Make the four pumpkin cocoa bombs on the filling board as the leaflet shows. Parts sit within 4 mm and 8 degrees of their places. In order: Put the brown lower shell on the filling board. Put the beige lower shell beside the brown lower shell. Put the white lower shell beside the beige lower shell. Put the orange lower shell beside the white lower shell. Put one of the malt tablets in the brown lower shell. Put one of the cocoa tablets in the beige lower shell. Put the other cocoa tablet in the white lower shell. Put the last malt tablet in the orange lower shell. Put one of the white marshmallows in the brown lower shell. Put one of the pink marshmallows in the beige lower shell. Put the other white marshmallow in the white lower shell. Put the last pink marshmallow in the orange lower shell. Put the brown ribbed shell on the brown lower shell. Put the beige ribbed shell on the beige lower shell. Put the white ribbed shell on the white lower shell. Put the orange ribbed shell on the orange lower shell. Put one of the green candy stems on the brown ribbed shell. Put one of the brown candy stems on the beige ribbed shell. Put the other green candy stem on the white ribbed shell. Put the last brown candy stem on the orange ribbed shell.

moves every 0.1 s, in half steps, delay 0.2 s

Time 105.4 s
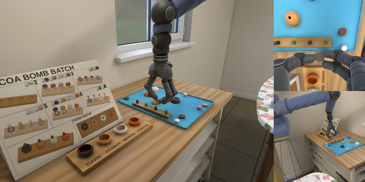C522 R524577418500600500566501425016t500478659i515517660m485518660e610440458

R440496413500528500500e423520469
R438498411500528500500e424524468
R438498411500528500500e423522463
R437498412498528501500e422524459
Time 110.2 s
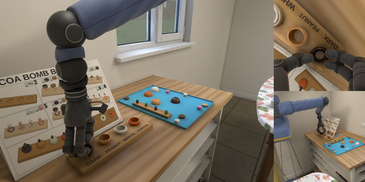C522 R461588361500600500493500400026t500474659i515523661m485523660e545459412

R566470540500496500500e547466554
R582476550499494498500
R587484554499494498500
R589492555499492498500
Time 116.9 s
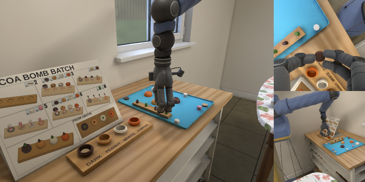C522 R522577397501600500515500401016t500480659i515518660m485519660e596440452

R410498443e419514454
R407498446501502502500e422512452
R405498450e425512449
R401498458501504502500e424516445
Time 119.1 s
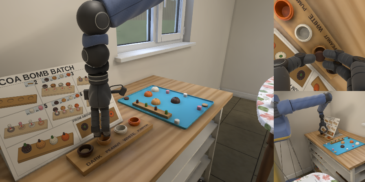C522 R474583375500600500510500400016t500480659i515518660m485519660e557451426

R499522498
R500516497
R500510497t500501499i500499500
R500504497t500501500m500499500
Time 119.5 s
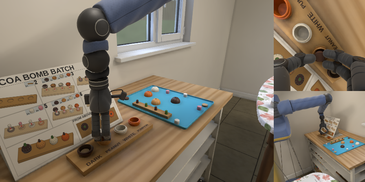C522 R473588375500600500510500400016t500480659i515518660m485519660e556455425

Rt500499500i500501500m500501500
R500498497t500498500i500503500m500503500
Rt500496500i500504500m500504500
Rt500496500i500505500m500504500
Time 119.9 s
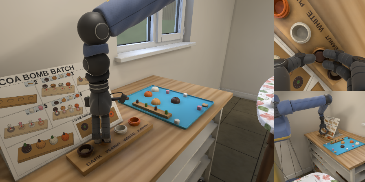C522 R474590375500600500510500400017t500479659i515518661m485519660e556455425

hold
hold
hold
hold
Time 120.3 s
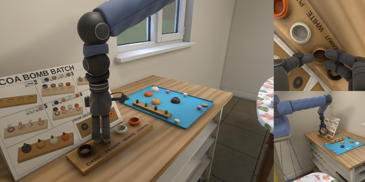C522 R474590375500600500510500400026t500475659i515524661m485523660e556455425

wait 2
R505482504t500502500i500498500m500498500
R513466513500504500500
R530462535500516500500
R549468556500528500500e551486546
R557478567499536498500e562490553
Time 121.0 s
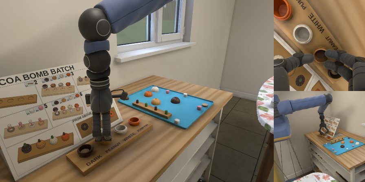C522 R475585377499600500507500400023t500477659i515522661m485522660e561452429

R557486567499538498500
R556494565500538500500
R552496564500536500500
R549496563502536499500
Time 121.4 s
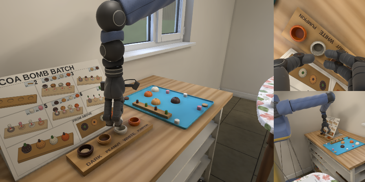C522 R487581391500600500481500402022t500477659i515522661m485521660e575451441

R545498564502538499500e555504535
R540498565500538500500
R534498567500536500500
R526498569502536499500
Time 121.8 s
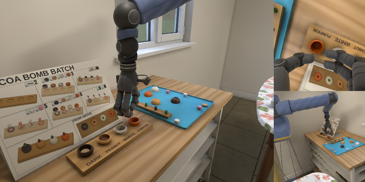C522 R499581408499600500451500413022t500477659i515522661m485521660e589452450

R518498572500538497500
R509498574500538500500
R502498574500536500500e524506512
R498498575502536499500
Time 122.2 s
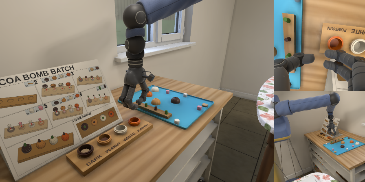C522 R503581424500600499429500430022t500477659i515522661m485521660e598454455

R489496574502538499500
R481498573503538500500
R474496574501536502500
R471496573501536502500
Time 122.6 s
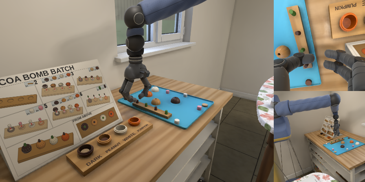C522 R501581439501600499414500449022t500477659i515522661m485521660e600456456

R469498575503538500500e477516490
R466502577503538500500e464512483
R462502578503536500500e453498476
R465506578503534500500e450504475
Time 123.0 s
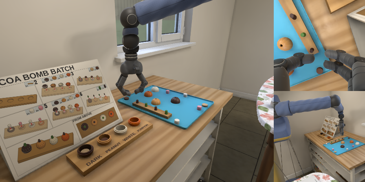C522 R494582458501600499402500479022t500477659i515522661m485521660e596459454

R469516567503528500500e452522477
R480520546501516502500
R491528517
R497516502
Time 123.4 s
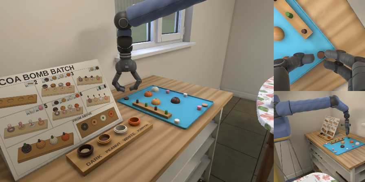C522 R488584472501600499400501498022t500477659i515522661m485521660e587461449

R500502497503500500500
hold
hold
hold
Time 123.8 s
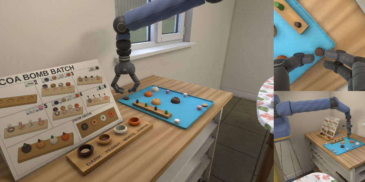C522 R487588473500600500400500499022t500477659i515522661m485521660e586462449

hold
R499498496
hold
hold
R499496496
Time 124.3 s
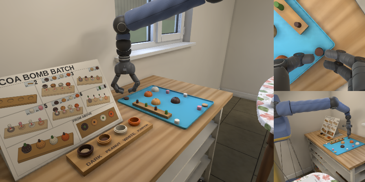C522 R487588473500600500400500499022t500477659i515522661m485521660e586462449

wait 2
R502510499
R503522500
R502530499
R502528499
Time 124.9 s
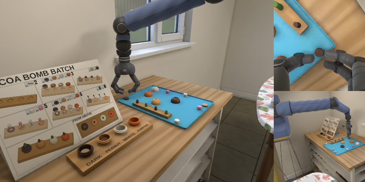C522 R487590473501600500400501499022t500477659i515522661m485521660e586464449

R502524496
R502514496
R506506498
R512500499
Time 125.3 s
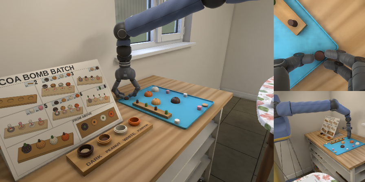C522 R488596473500600500400500499022t500477659i515522661m485521660e585468448

R514498499
R516496498
R515496496
R515496496
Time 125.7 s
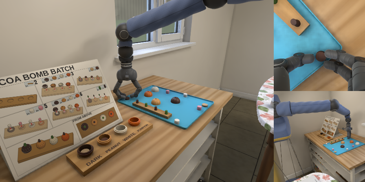C522 R490596473500600500400500499022t500477659i515522661m485521660e588468450

R516498498
R516498498
R515498496
R514496499
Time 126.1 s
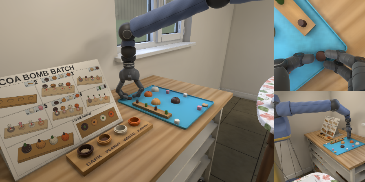C522 R494596473500600500400500499022t500477659i515522661m485521660e592467452

R514496499
R516496498
R515498496e507500502
R513498497e501498502
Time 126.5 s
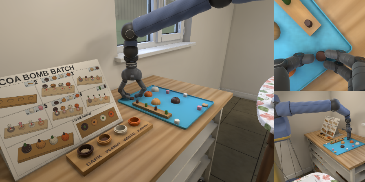C522 R497596473500600500400500499022t500477659i515522661m485521660e595467454

R505498496
R498498497
hold
hold
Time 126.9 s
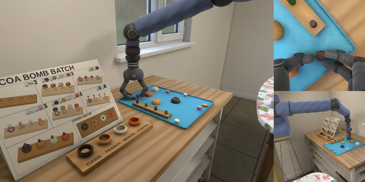C522 R498596473500600500400500499022t500477659i515522661m485521660e596466454

hold
R498496497
R495498496t500504500i500495500m500495500
hold
Rt500504500i500494500m500495500
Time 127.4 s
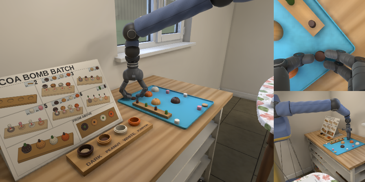C522 R498596473500600500400500499021t500478659i515521661m485521660e595466454

R500498497t500499499i500494499m500499499
Rt500501499i500499499m500499499
Rt500501498
hold
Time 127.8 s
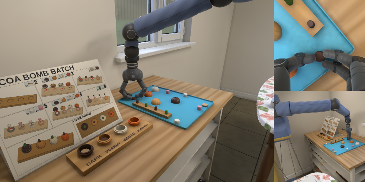C522 R497597473500600500400500499017t500478659i515517661m485518660e595466454

hold
R500480497
R501460492
R504438476
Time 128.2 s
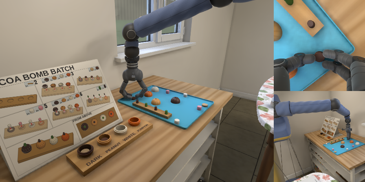C522 R497594473500600500400500499017t500479659i515517660m485518660e595466454

R508426458
R511428436e519460508
R517446414e518466507
R518464402
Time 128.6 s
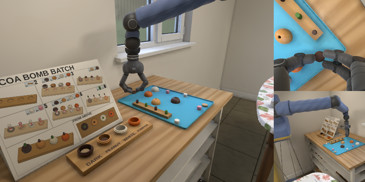C522 R499582465500600500400500499017t500479658i515517660m485518660e601457456

R520480398e511490504
R519488397e498472497
R517494395e489470493
R514498391e488490494
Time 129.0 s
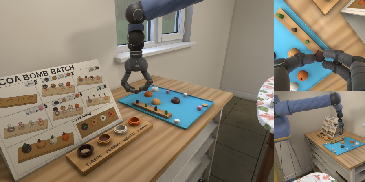C522 R503577444500600501400500499017t500479658i515517660m485518660e603451457

R509498391e482508493
R502500392e475514491
R493500394e462510484
R480500396e449512476
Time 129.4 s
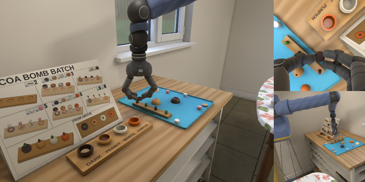C522 R506577418500600500400500499017t500479658i515517660m485518660e599450455

R466498400500500500500e437510468
R446500408e431510463
R433502418
R436508431
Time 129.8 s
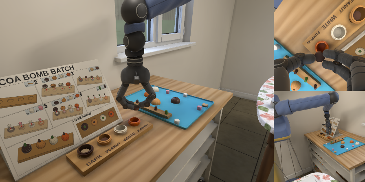C522 R499577400500600500400500499017t500479658i515517660m485518660e586451448

R446518443
R469526466
R487526487
R499516496
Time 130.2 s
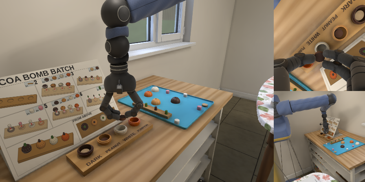C522 R487581389501600500400501499017t500479658i515517660m485518660e573456440

hold
hold
hold
R497508500e498502501
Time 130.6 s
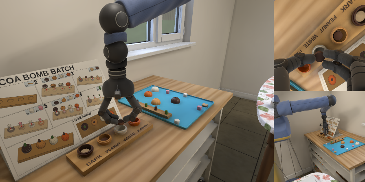C522 R487583388500600500400500499017t500479658i515517660m485518660e573458440

R497518500
R497522500
R499522498
R499514498
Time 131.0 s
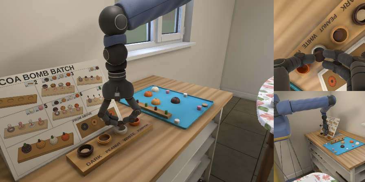C522 R487587389500600500400500499017t500479658i515517660m485518660e572459439

R500510497t500501500
Rt500501500
R500500497t500499500i500501500m500501500
Rt500498500i500503500m500503500
